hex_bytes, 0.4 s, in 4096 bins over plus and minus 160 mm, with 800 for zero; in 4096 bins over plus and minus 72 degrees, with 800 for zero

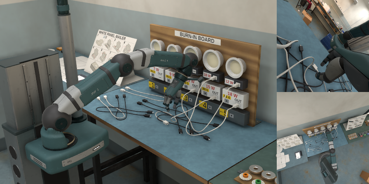R 118 726 1569, -9 99 10, -76 0 -65, 14, tips 15 27 124, 16 68 125, 6 43 74. Base. Camera 802, -2 38 93, 100 5 0

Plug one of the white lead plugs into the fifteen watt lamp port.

8098199457FE8037F1DA5800800800800800800800800800800800800
